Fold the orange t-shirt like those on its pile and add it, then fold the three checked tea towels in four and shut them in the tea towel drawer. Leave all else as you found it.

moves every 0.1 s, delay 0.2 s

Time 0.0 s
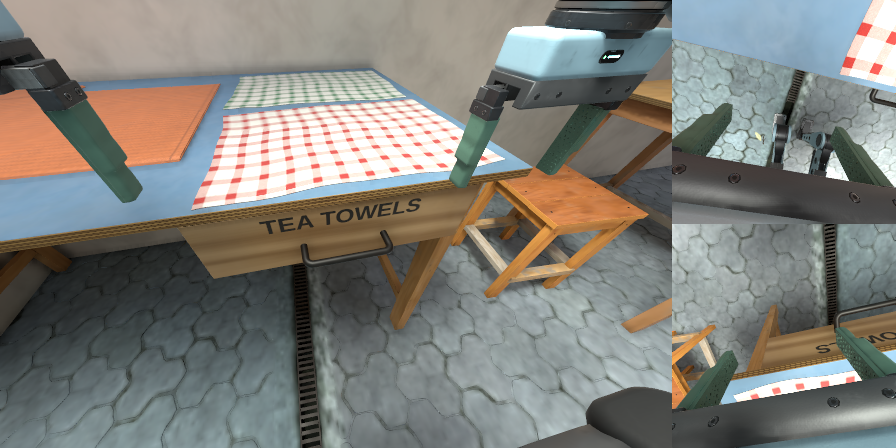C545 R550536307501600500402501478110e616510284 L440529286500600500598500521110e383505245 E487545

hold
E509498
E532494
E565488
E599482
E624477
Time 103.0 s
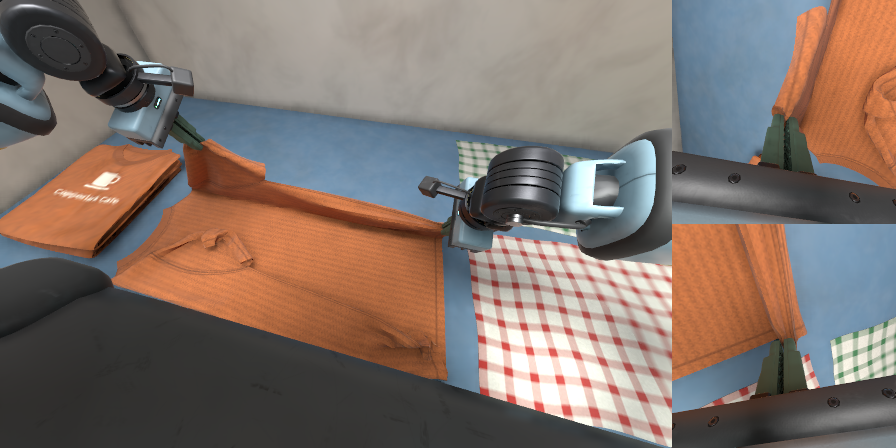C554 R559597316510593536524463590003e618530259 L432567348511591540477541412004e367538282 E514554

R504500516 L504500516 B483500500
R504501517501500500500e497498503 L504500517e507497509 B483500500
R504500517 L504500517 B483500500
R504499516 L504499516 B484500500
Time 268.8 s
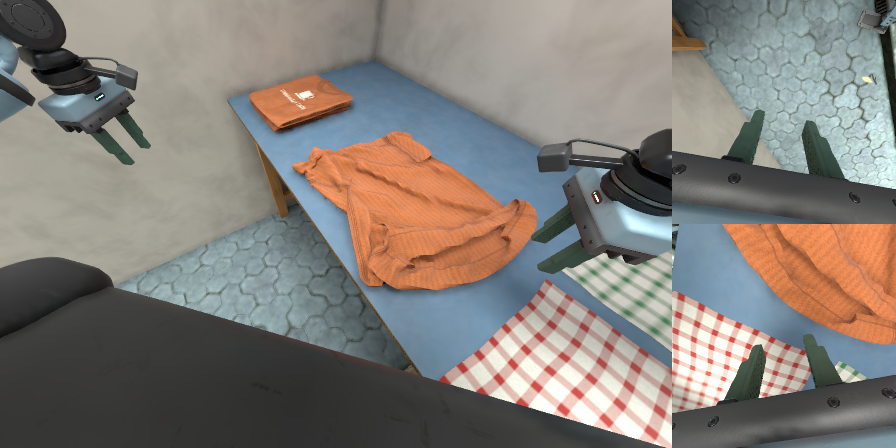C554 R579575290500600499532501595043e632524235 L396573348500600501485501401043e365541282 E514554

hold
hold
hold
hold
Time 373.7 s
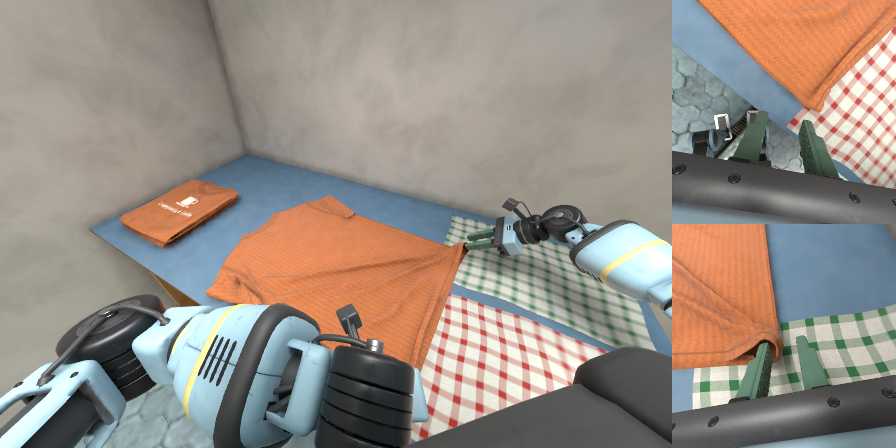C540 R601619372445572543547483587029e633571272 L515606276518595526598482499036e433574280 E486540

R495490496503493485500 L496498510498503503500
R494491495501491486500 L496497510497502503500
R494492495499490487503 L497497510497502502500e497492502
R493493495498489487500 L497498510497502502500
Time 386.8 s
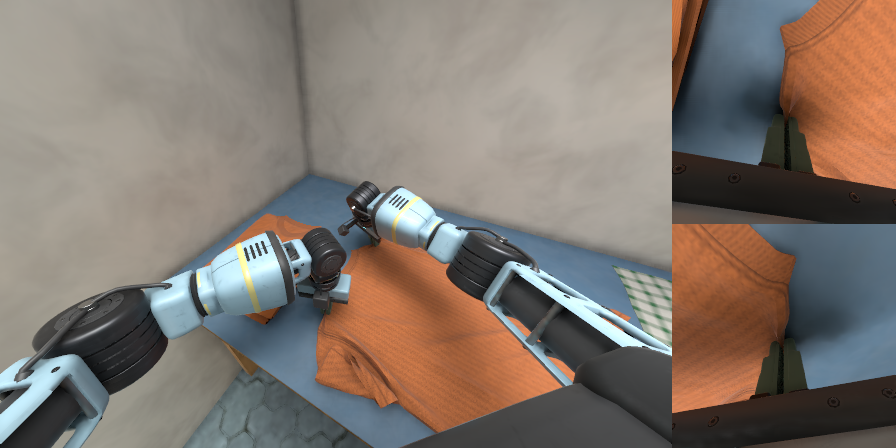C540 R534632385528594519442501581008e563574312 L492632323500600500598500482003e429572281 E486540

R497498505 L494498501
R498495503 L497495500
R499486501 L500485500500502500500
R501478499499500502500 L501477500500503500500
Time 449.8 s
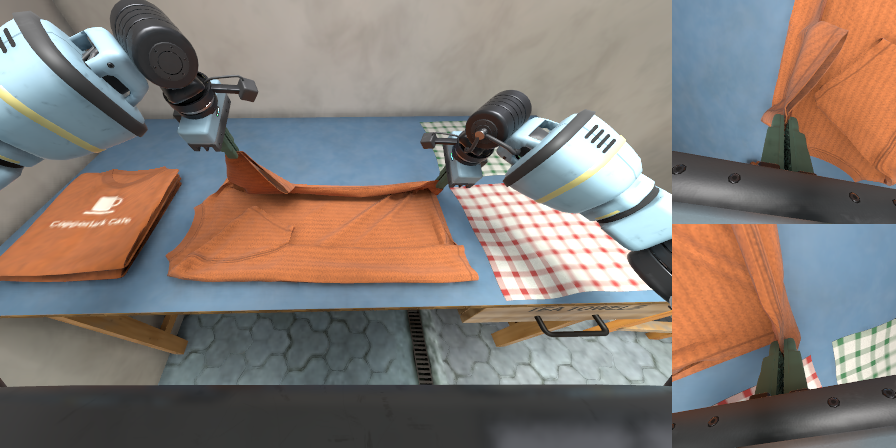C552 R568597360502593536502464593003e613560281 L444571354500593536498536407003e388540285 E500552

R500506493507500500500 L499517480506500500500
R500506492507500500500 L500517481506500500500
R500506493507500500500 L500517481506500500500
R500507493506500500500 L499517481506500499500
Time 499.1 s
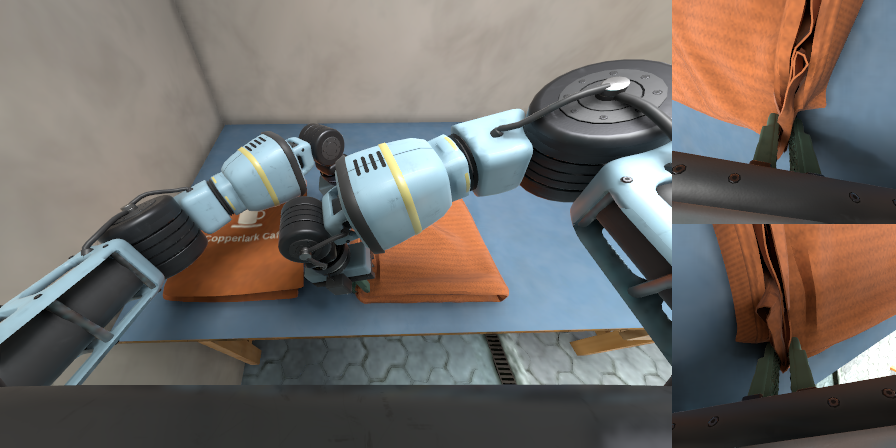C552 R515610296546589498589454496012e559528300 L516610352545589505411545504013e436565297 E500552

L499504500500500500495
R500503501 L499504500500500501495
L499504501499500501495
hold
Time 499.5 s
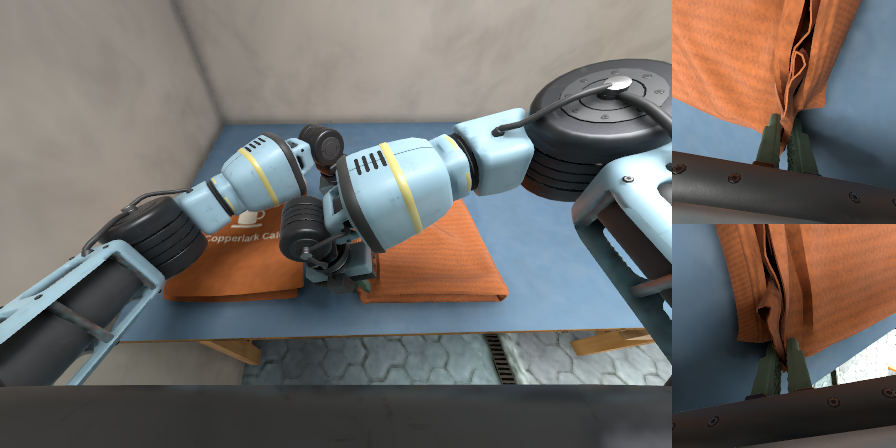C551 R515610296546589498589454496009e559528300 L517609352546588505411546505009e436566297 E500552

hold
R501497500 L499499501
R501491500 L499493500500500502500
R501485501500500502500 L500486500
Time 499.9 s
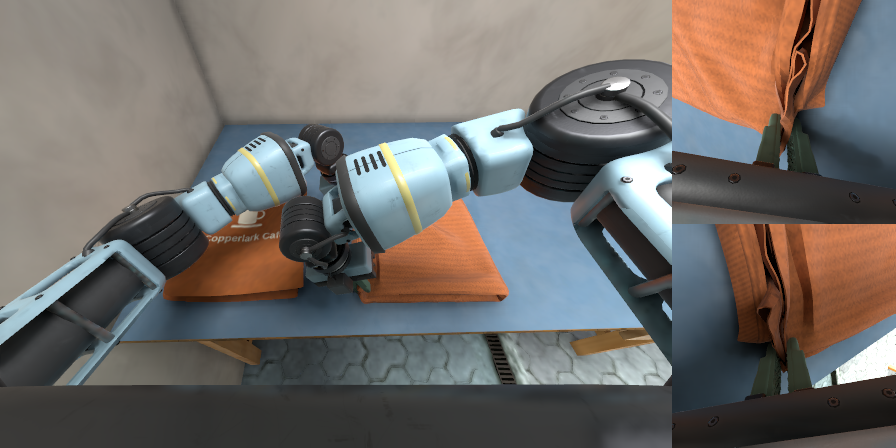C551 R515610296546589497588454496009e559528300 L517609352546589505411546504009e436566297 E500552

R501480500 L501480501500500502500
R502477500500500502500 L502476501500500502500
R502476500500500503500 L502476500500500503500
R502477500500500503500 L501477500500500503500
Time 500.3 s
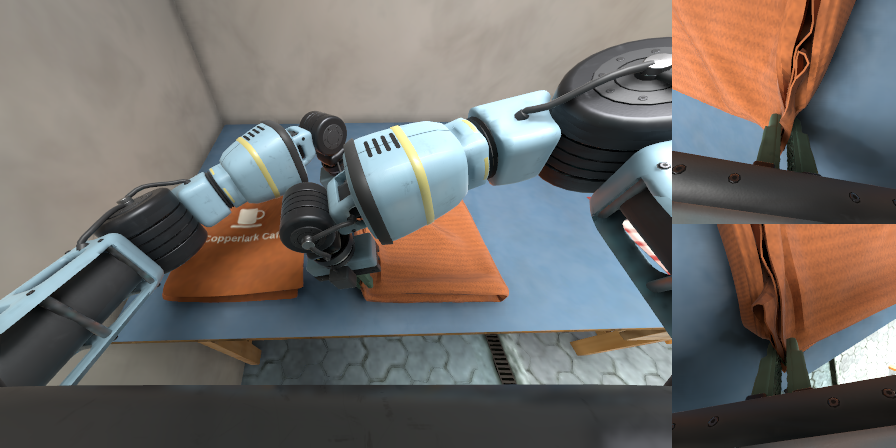C552 R516603296545589498589455496008e561525299 L517603352544590505410544504009e437562298 E500552

R501477500500500503500 L502477500500500503500
R502477500500500503500 L502477500500500503500
R502478500500500503500 L502478500500500503500
R502483500500500502500 L502482500501500503500
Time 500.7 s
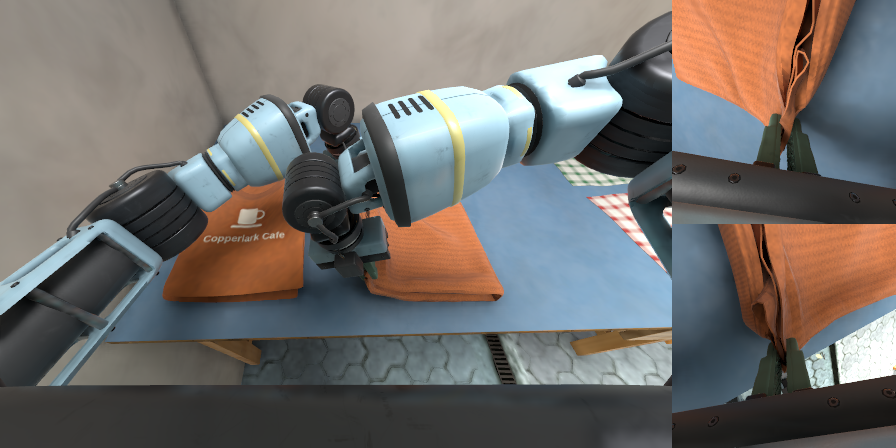C552 R517593296540592498591460496008e566519298 L518593352540592505408540504009e439556299 E500552

R501488500500500502500 L502488500
R501494500 L501494500500500501500
hold
hold
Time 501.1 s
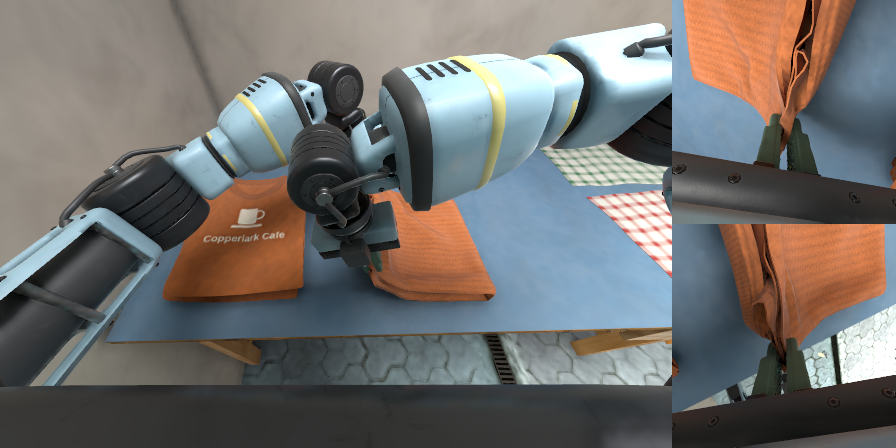C552 R518586296537593498593463495008e570515296 L519586352537593505407537505009e442551300 E500552

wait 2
R499493500500499500500 L499493501500499500500
R498484500 L498485501501498501500
R497476500500498501500 L496476501501498501500
R498471500500497501500e502483493 L495472501501497501500e496481501
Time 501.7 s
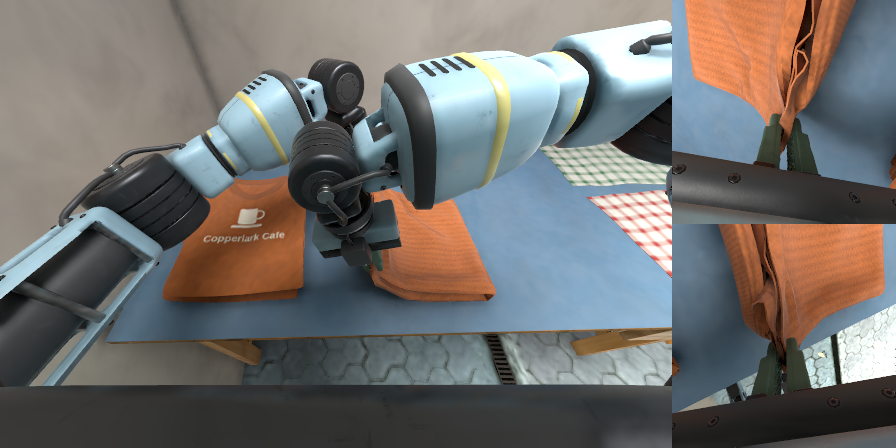C552 R518585296537593498593463496008e571514296 L519585352537593505407537504009e442550300 E500552

R498469501500497501500e503483493 L494470502501496501500
R498469501500497501500e503484493 L494469501502496501500
R499470501499497502500e505485493 L493469501502496502500
R500469502499496502500 L493469501501495503500
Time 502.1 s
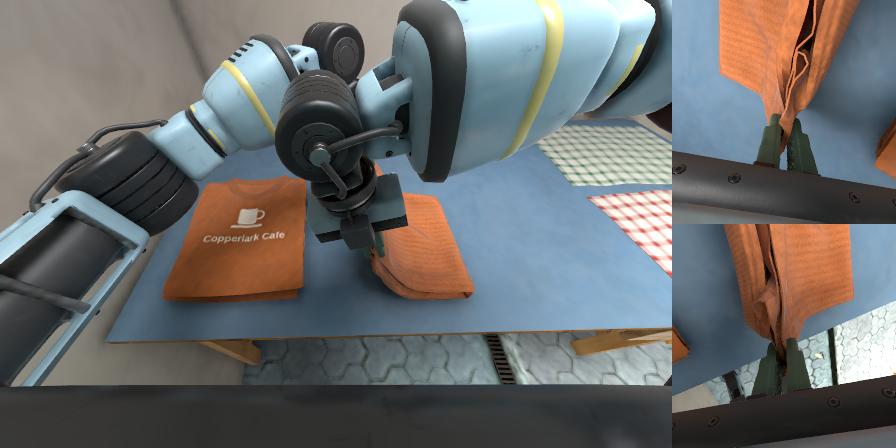C552 R516573296535594500593465499008e572508294 L517573353535593509406535500009e441543301 E500552

R501468502500494503500 L491468502501494503500
R501467503500493504500 L490468502502493504500
R502467503499493504500 L488467502502492505500
R502469503499493504500 L488469501501492505500
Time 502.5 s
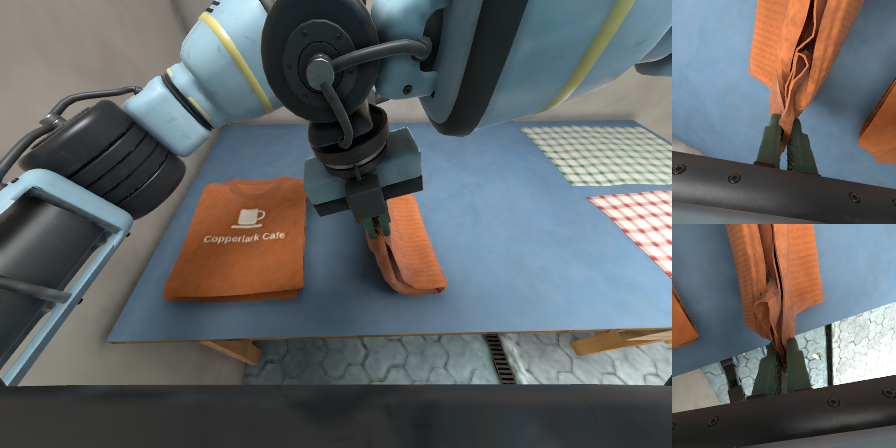C552 R516560297532595502595468506008e574502290 L514560353531594513405532494009e440535300 E500552

R503473503500493504500 L488473501501492504500
R503477504500493504500 L488477502501492504500
R503481504499492503500 L488480501501492504500
R504484504499492503500 L489484500500491504500
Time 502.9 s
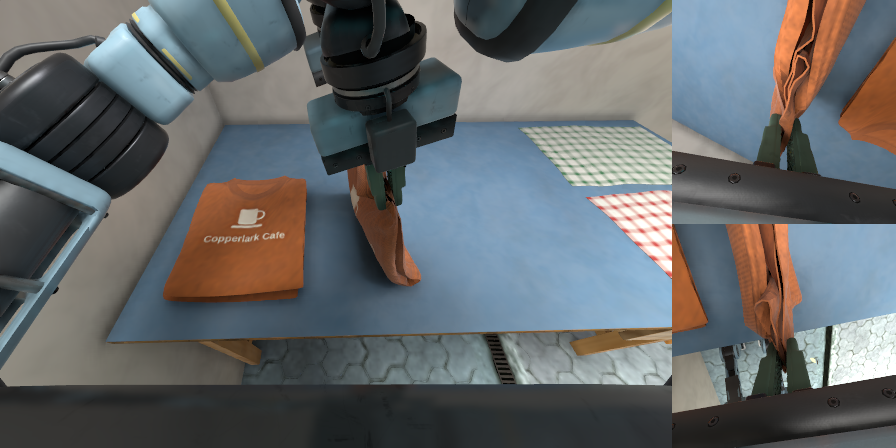C552 R517547299526597504595474516008e579498288 L508547354523596518405526484009e441526300 E500552

R505486503499491503500 L490486499500491504500
R506487503499491503500 L490488498499491504500
R507488503499491503500 L490488497499491504500
R507490503499491504500 L490489497500490503500
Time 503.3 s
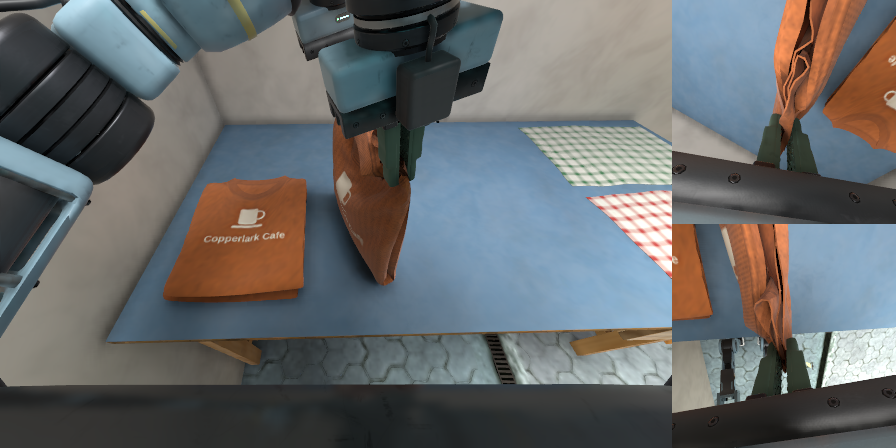C552 R519540300521598506594479528008e582497286 L504540354515596521406521472009e442521298 E500552

R507491503499491504500 L490490497500490503500
R508491504499491503500 L490491496499491504500e498487495
R507491504499491503500 L491491495499491504500e498482494
R507492503499491503500 L491491495499490503500e498482494
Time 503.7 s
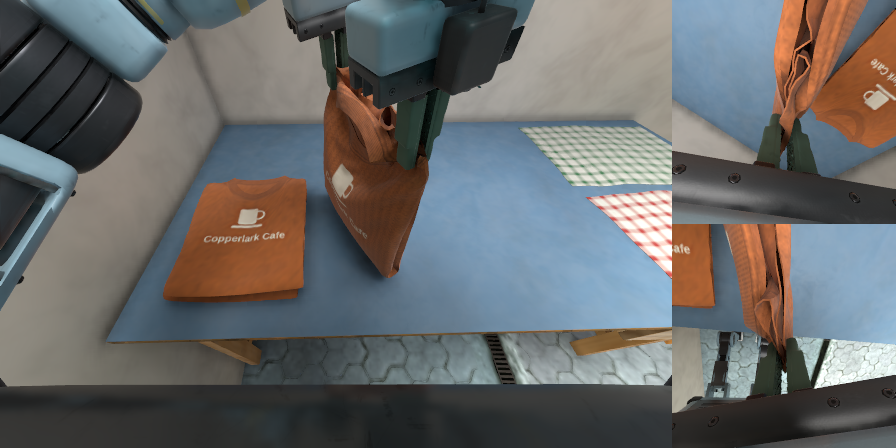C552 R522535301514599507590484540008e587498285 L499535353508597522410516460008e442517297 E500552

R506492503500491503500 L491492495499491503500e498485494
R506492504499491503500 L491493496499491504500e499486493
R506492505498491503500 L492493495499491504500e502485494
R506493505498491503500 L493493494498491503500e502488494
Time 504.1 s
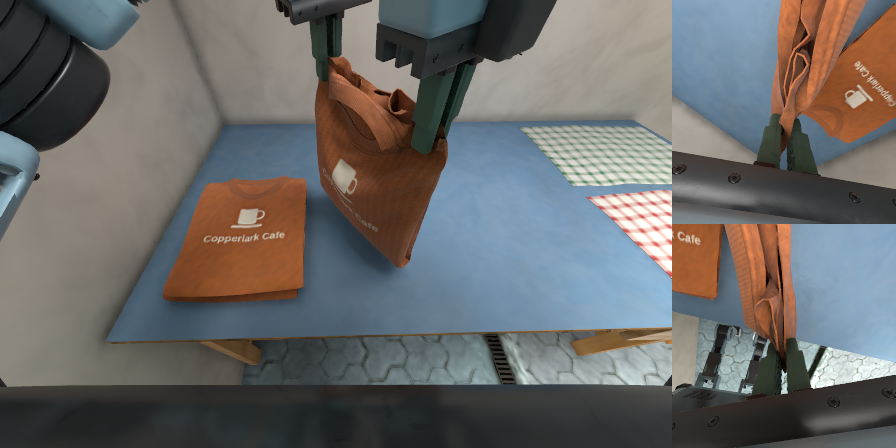C552 R525531303509599507585488552008e591500284 L496531350500598521415511448008e441510295 E500552

R505494504498491503500 L492493494498491503500e503489495
R505494504498491503500 L492493494498490503500e503489494
R505493505498491503500e506501498 L492493493498490503500e503490495
R505494505498491503500e506496495 L493494493498491504500
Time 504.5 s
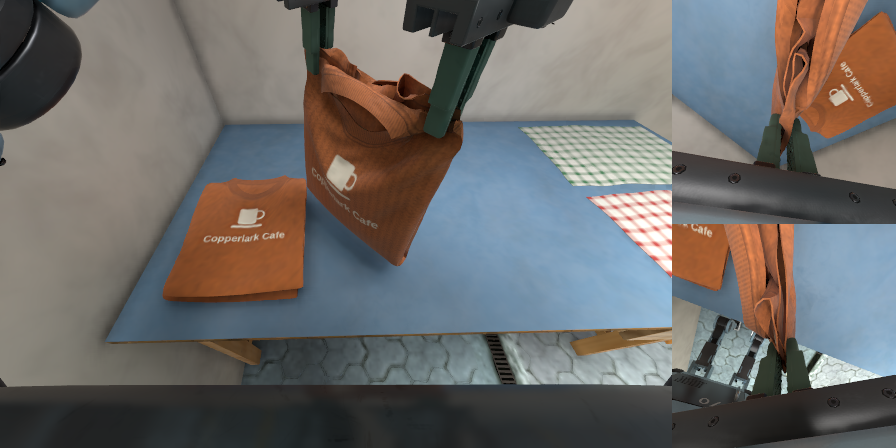C552 R527528305504600505577494563007e594501284 L492529348492598519423506437008e442504293 E500552

R505494505498491503500e506493493 L493494493498491504500
R505495505498491503500 L493494492498491503500
R504495505498491503500 L493495492499491503500e500490494
R504495505498491503500 L493496492498491504500
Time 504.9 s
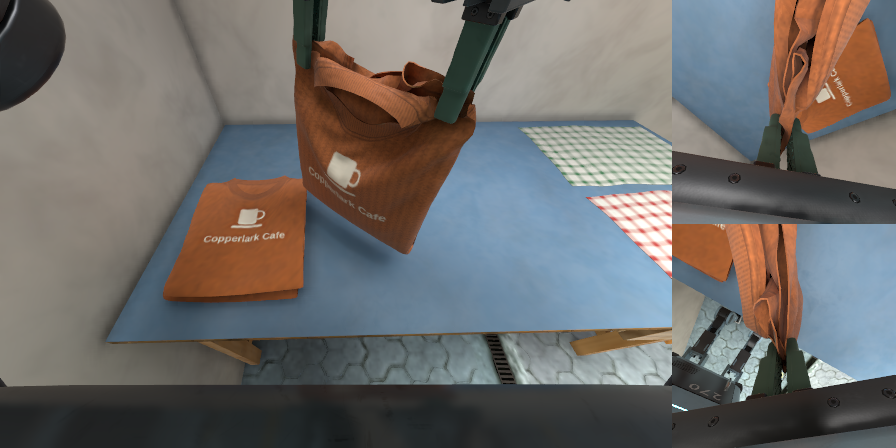C552 R530526307499600502568499573007e597501282 L489526345485598514432500427008e443501291 E500552

R505496506498491503500 L493495491498490504500
R505496506499491503500 L494496491498491503500e501494496
R503497505499493502500 L495497493499493502500e499492495
R502498503499495501500 L497498495499495502500e501494495
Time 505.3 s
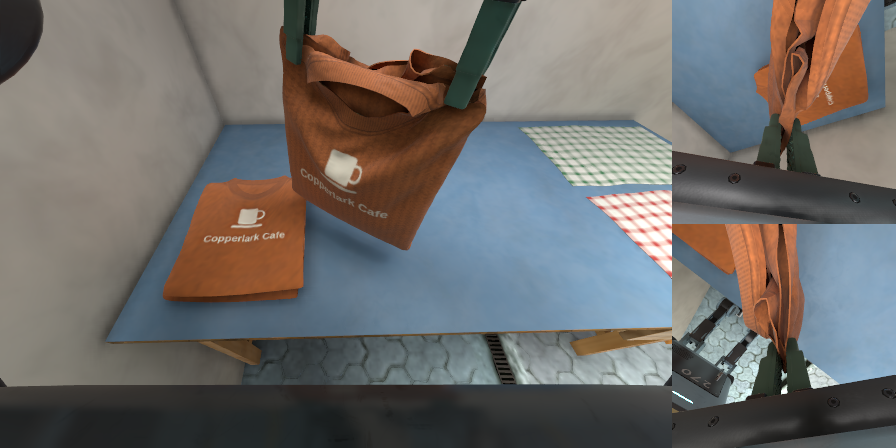C552 R532524309494600499558504581007e598502283 L486524342479597510442495418008e444498289 E500552

R501499501499497501500 L499499497499497501500
hold
R500500500 L500500500
hold
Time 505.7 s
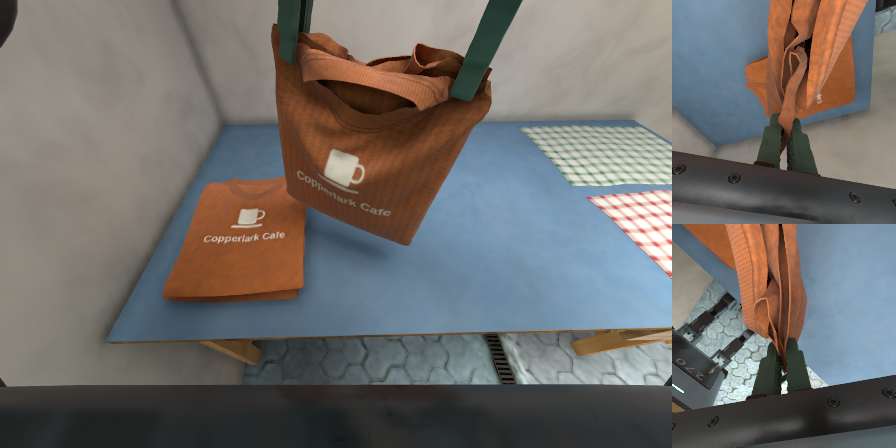C552 R533523311492600497551507586007e598503283 L485523339476597506449493414008e444495288 E500552

hold
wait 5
B500498502
B501495507
B502490513
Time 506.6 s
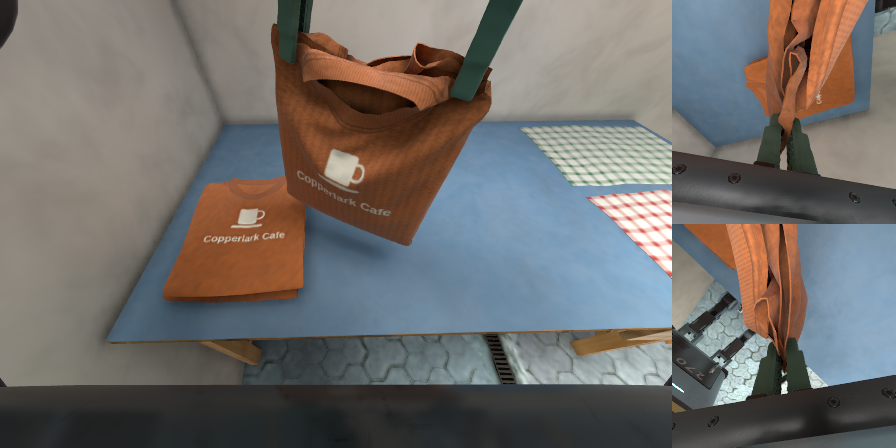C552 R533523311492600496551507586007e598503283 L485523339476597506449493414008e444495288 E500552

B503484519
B504479525
B505475531
B506472536
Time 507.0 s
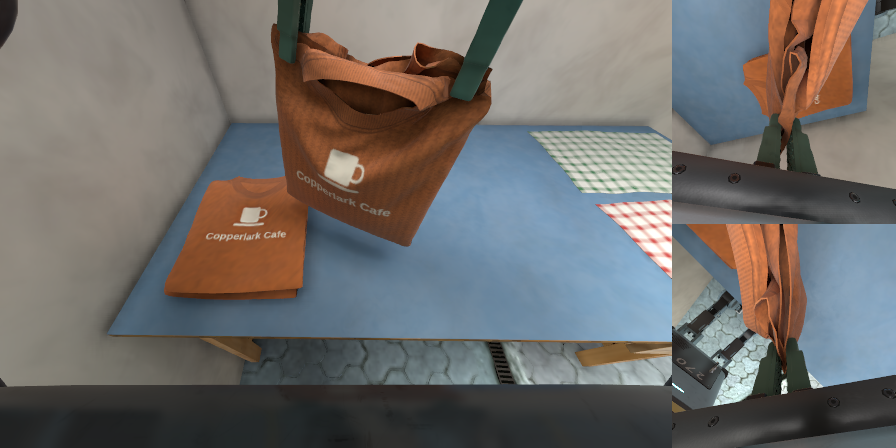C552 R533523311492600496551507586007e598503282 L485523339476597506449493414008e444495288 E500552

B507469539
B508466542
B508464544
B508463546
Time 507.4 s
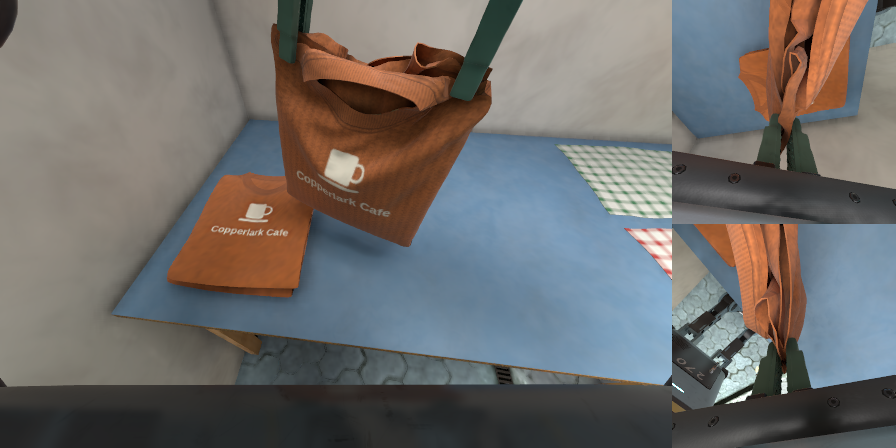C552 R533523311492600496551507586007e598503281 L485523339476597506449493414008e444495288 E500552

B508463546
B508464546
B508465544
B508466542
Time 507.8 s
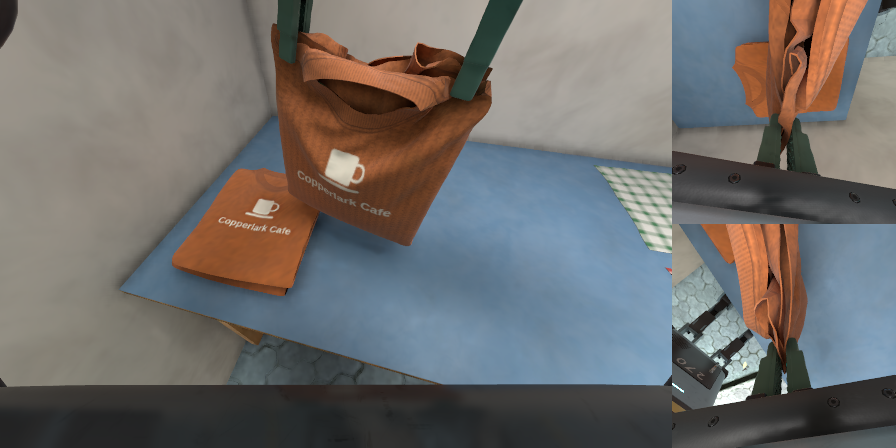C552 R533523311492600496551507586007e597503281 L485523339476597506449493414008e443496288 E500552

B507469539
B506472535
B505476531
B504480526
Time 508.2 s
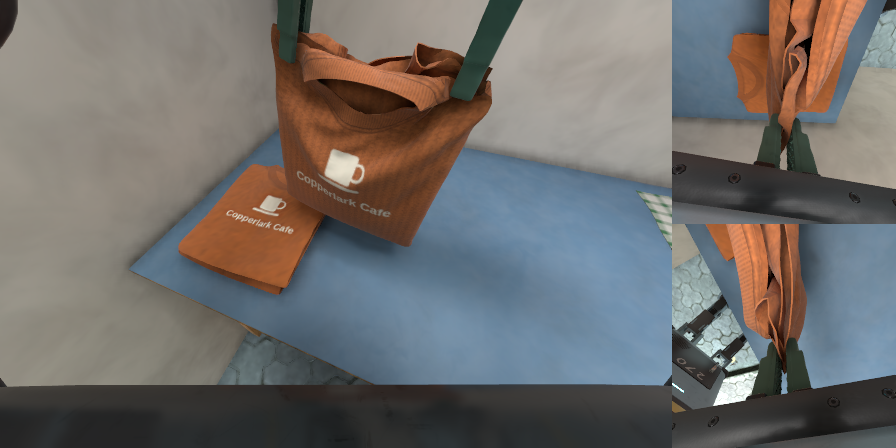C552 R533523311492600496551507586007e597503281 L485523339476597506449493414008e443495288 E500552

B503484520
B502489513
B501494507
hold
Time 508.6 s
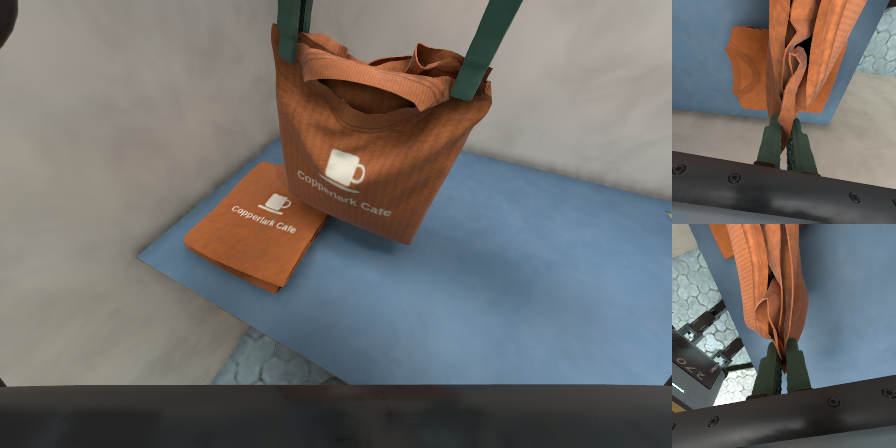C552 R533523311492600496551507586007e598503282 L485523339476597506449493414008e444495288 E500552

hold
hold
hold
hold
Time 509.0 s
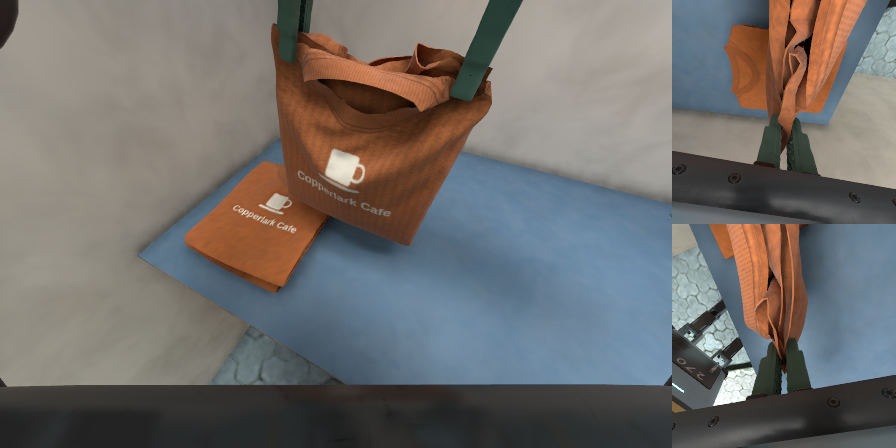C552 R533523311492600496551507586007e598503283 L485523339476597506449493414008e444495288 E500552

hold
hold
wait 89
R494500501 L494500500
R488500502499499501500 L487500501500499501500
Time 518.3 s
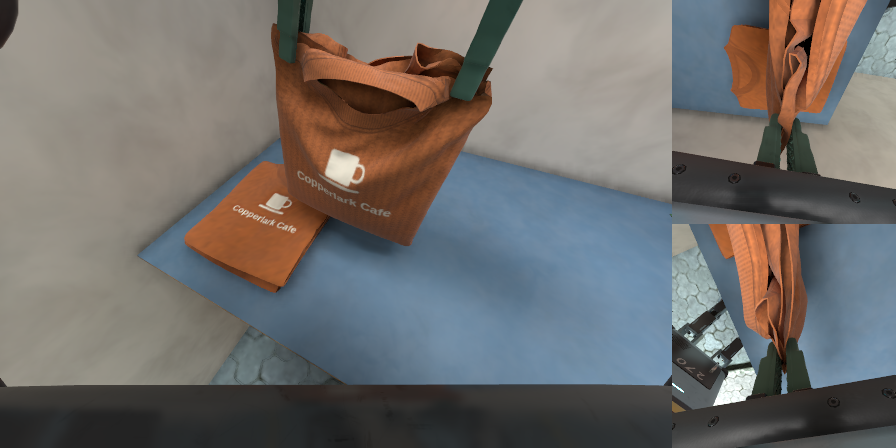C552 R533523311492600496551507586007e598503283 L485523339476597506449493414008e444495288 E500552

R480500502 L479500501499498501500e484497499
R476500502499499501500 L475500501499498501500e481496498
R475501502499498501500 L473500500499499501500e479497499
R476501502 L473501499499499502500e479498498
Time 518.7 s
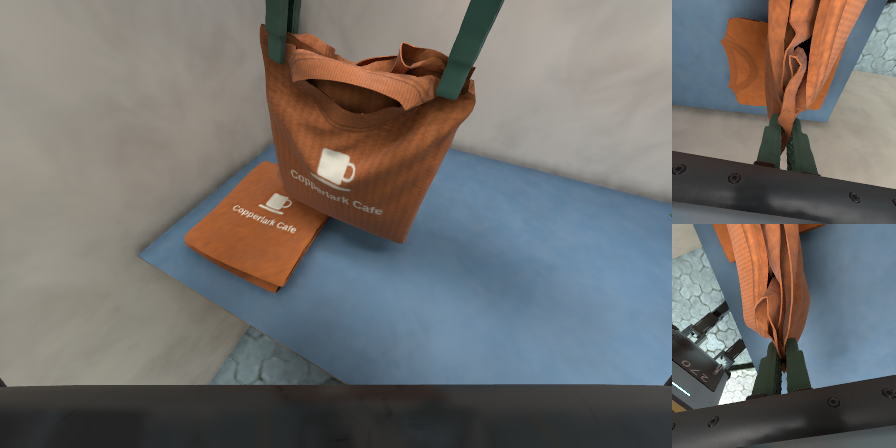C552 R528523311491600495550508586007e594503285 L480523340475597506450492414008e440495288 E500552

R476501501499499501500 L474500498499498502500e479497497
R476501499499499501500 L475501498499498502500e480498497
R476501498499498502500 L475501497499498502500e480498496
R476502498 L475501496e480498495
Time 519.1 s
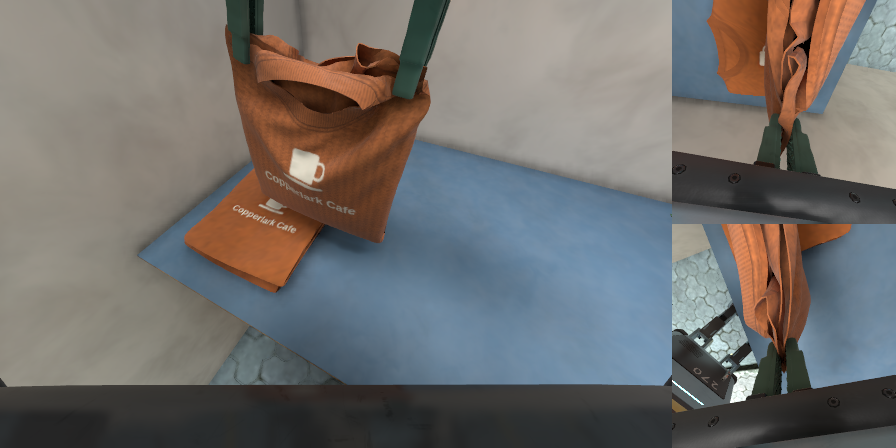C552 R517523312490599494549510587007e586502288 L468524339473596504451490413008e430494287 E500552

R477501498499499501500 L476501495499498501500e480498494
R478501497499499501500 L476501495499498502500e482498495
R478501495499499502500 L477501494e481498494
R479502495499499501500 L478501493499499501500e480499493
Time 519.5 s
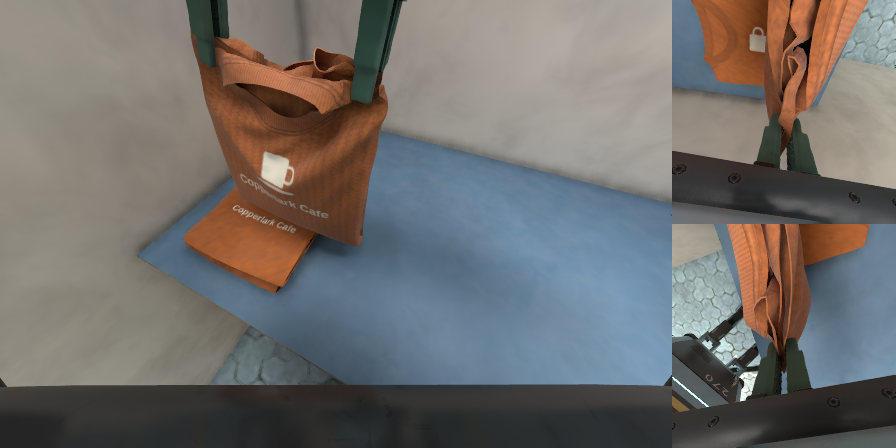C552 R507524311489599492547512587007e578501290 L458524338471596502453488412008e421493285 E500552

R479502494499498501500 L478502492499498501500e480500493
R479502493 L477502492e480500493
R479503492 L477502491499499501500e480500492
R479503492500499501500 L478502490499499502500
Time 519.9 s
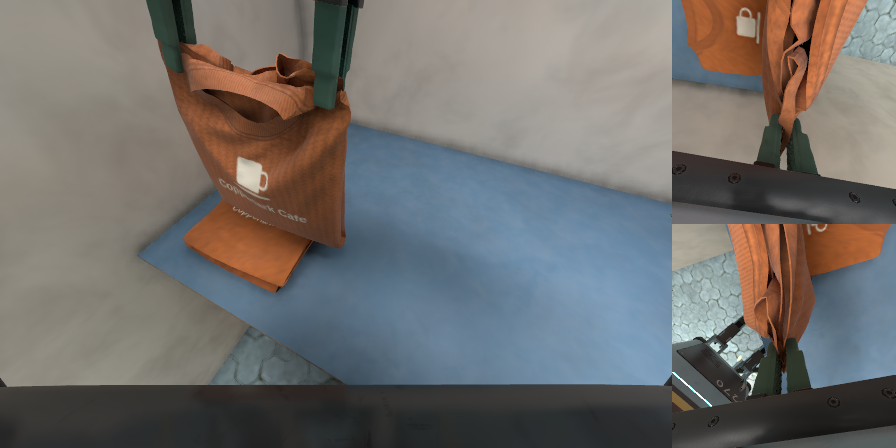C552 R498525309487599490545514588007e571501291 L448525335469595501455486412008e413493282 E500552

R479503491 L478503489
R479504490499499501500 L478504489500499501500
R479504489 L478504488500498501500e479501488
R479504488499499501500 L479504487499498501500e481500487
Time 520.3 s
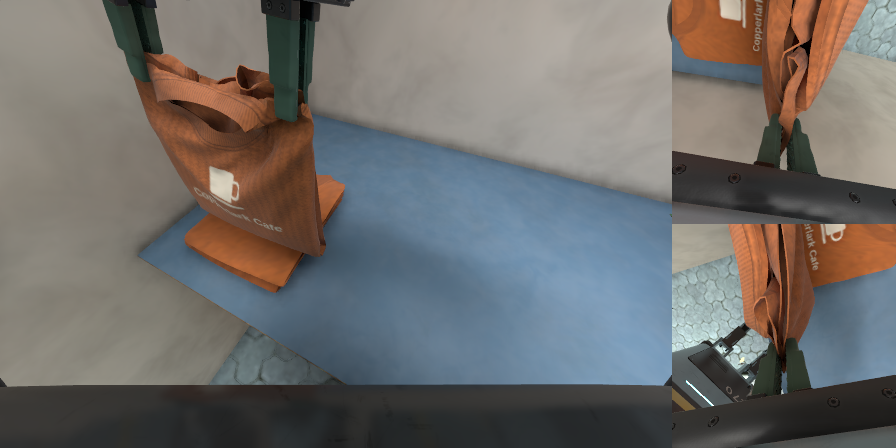C552 R489526306486599490544515589007e564501291 L438526331467595500456485412008e404493278 E500552

R480504487 L479504486499499501500e480501487
R480504486500499501500 L479505486499499501500e480502487
R480505486 L479504485e480503486
R481505486499499501500 L480505484499499501500e482503486
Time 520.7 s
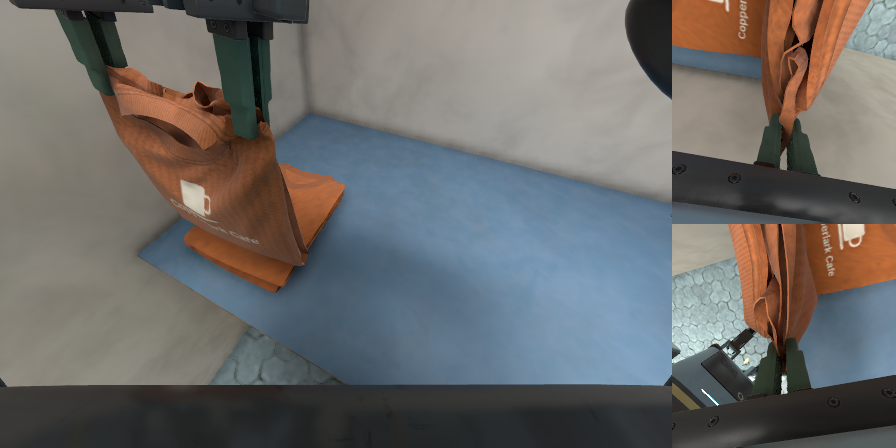C552 R480528301486598489543516589007e557501291 L429528325467594499457484411008e395494273 E500552

R485504488 L484504487e486502488
R490502491 L490502491500499501500
R495501496500499500500 L495501496
R499500499
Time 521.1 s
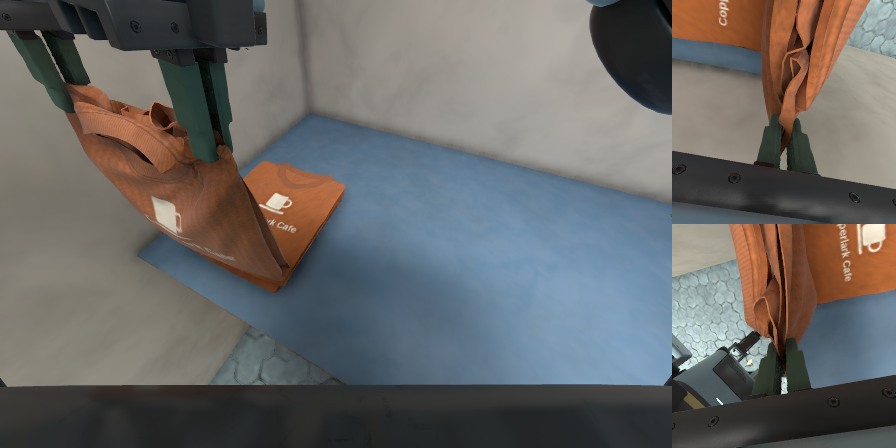C552 R472530296485598488542517589007e552501290 L421530319466594498458483411008e387495267 E500552

L500500500
hold
hold
hold
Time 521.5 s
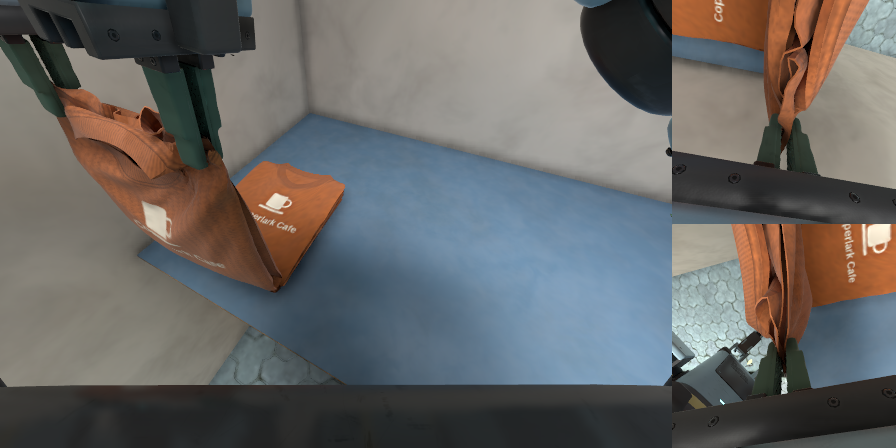C552 R470530295485598488541517590007e550501290 L420531318465594498459483411008e386495266 E500552

hold
hold
hold
hold
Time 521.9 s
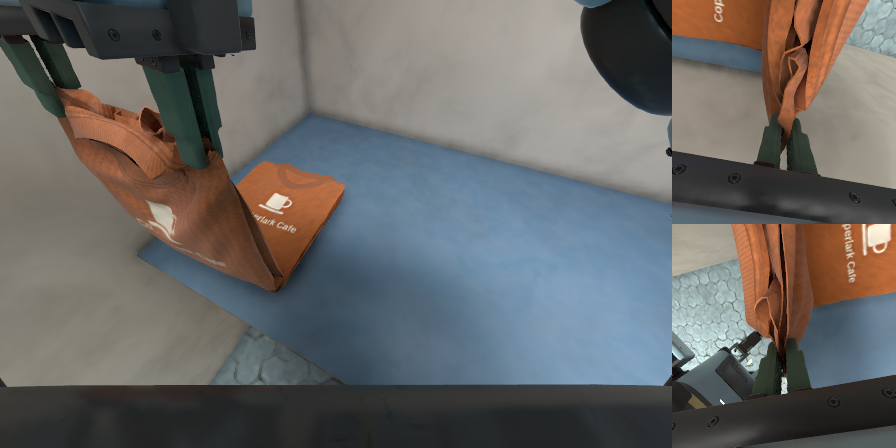C552 R471530295485598488541517590007e550501290 L420531318465594498459483411008e386495266 E500552

hold
hold
hold
hold
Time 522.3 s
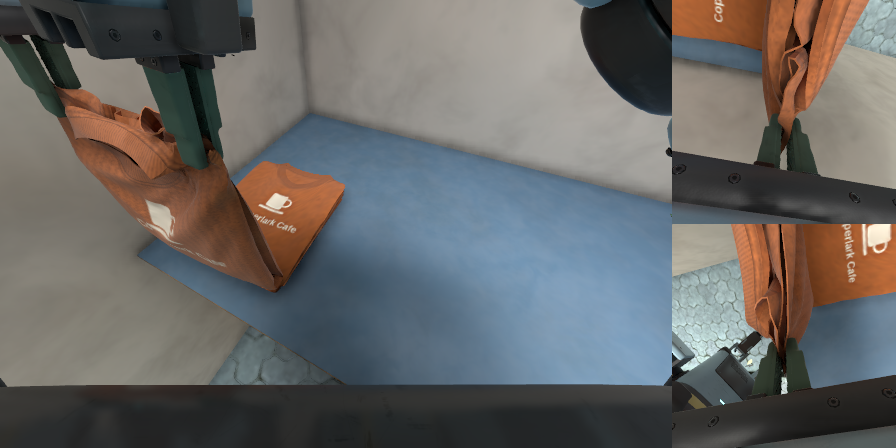C552 R471530295485598488541517590007e550501290 L420531318465594498459483411008e386495266 E500552

hold
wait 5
R500504501499500500500 L500504502
R501510503499500501500 L501509504499499501500
R502514507498500501500 L502514506498499502500
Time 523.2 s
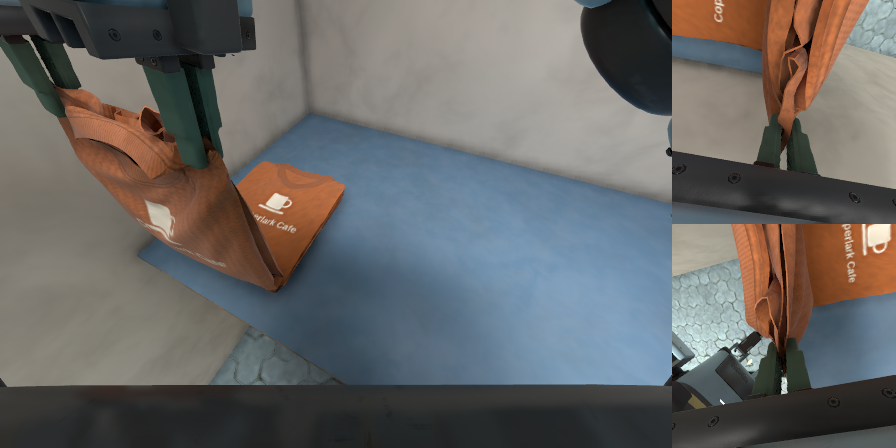C552 R471530295485598488541517590007e550501290 L420531318465594498459483411008e386495266 E500552

R504516510497500501500 L503517509497500502500
R505517513497500502500 L504517512497500502500
R505516514497500502500 L505515513497499502500
R506514514497500501500 L506514514497499501500
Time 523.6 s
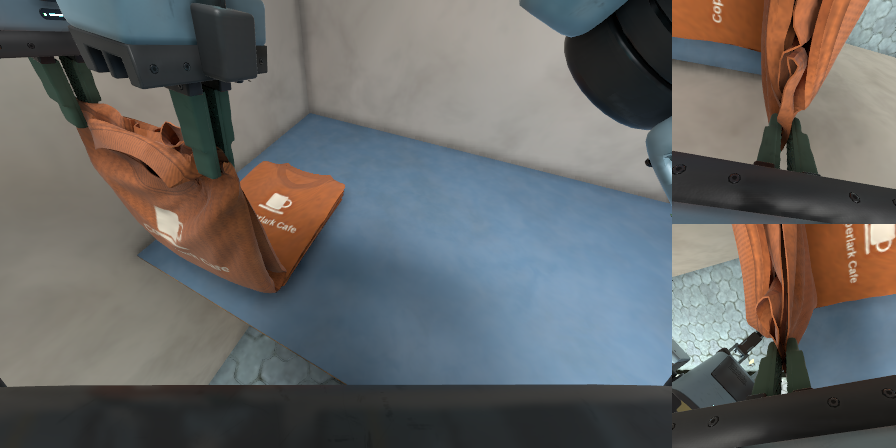C552 R471536297484598485541520589007e552505292 L420536320464593496459480411008e387497269 E500552

R506513514497500501500 L506514514497500501500e514502513
R506513514497500502500 L506514515497500502500
R506514515497500502500 L507513515497500502500
R506514515497500502500 L507513515497500502500
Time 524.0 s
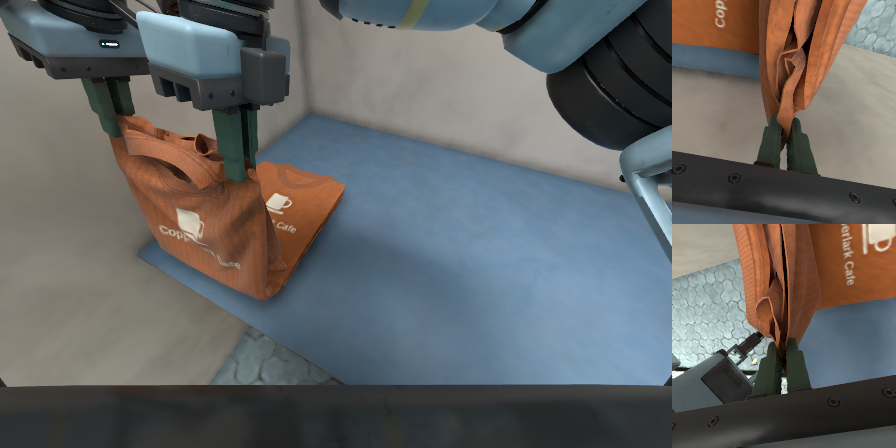C552 R474542303482596481541525588007e555510295 L423542326462592491460475412008e392499275 E500552

R506513515497500501500 L506513515497500502500
R506513515497500501500 L506513514497500501500
R506513515497500501500 L506513514497500501500
R507513515497500502500 L506513515497500502500
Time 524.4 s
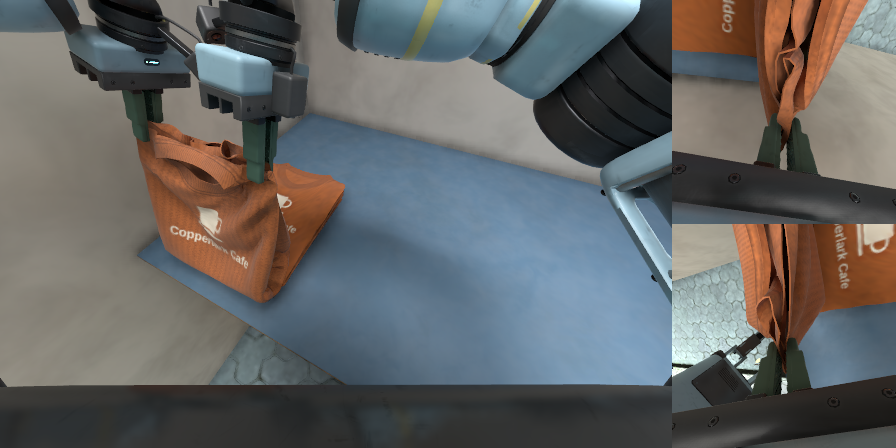C552 R476548309479595476540530586007e557516297 L426548333459590487461470413008e399502281 E500552

R507513515 L506514515
R506514515498500501500 L506514515498500501500
R506514515498499501500 L506513515498500501500
R506514515498500501500 L506514515498500501500
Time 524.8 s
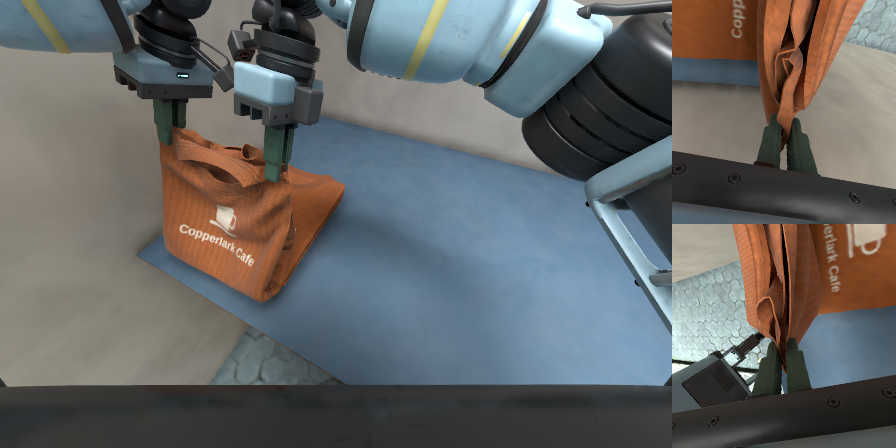C552 R479554316477594473540534585007e558521298 L428554339458589483461466415008e406505287 E500552

R506514515498500501500 L506514514498500501500e519508510
R506514514 L506514514
R506514514499500501500 L507513514499500501500
R506514515498500501500 L506514514498500501500
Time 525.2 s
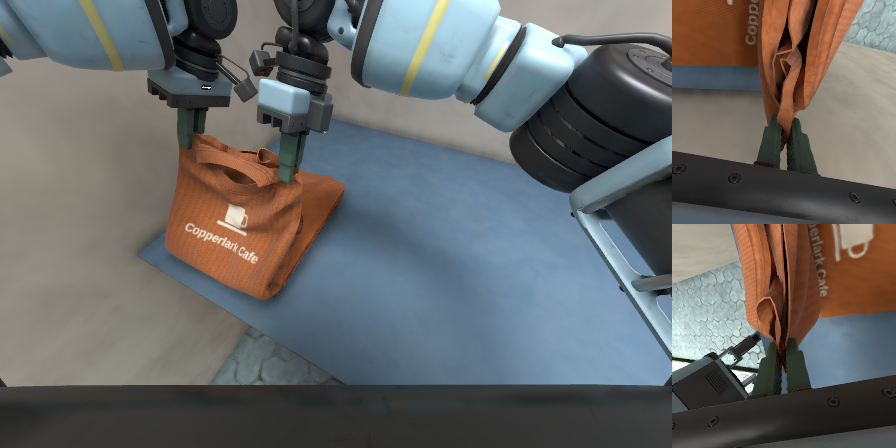C552 R482560322476592470539538584007e558525299 L431560346457588481461463416008e413510292 E500552

R506514514 L506513514498500501500
R505511511499500500500 L505511511
R503507507 L503507507499500501500
R501503503 L501503503
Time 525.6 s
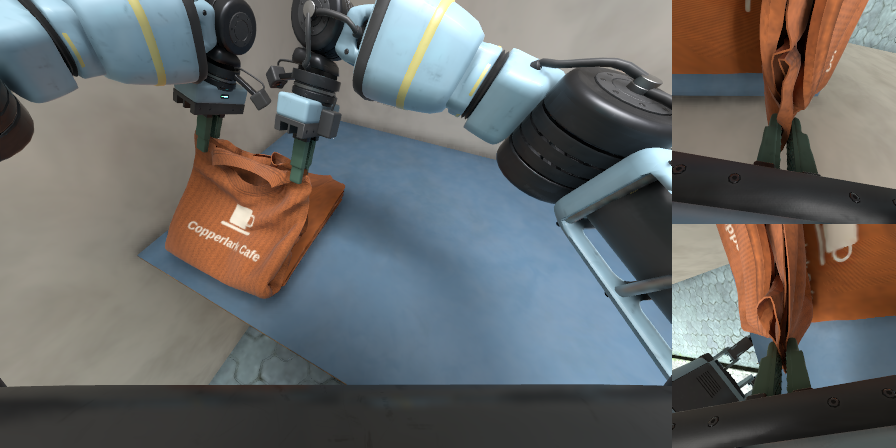C552 R485566329475591467538540583007e557529300 L433566352456587478462460417008e422515296 E500552

hold
L500500500
R500500500499500501500
hold
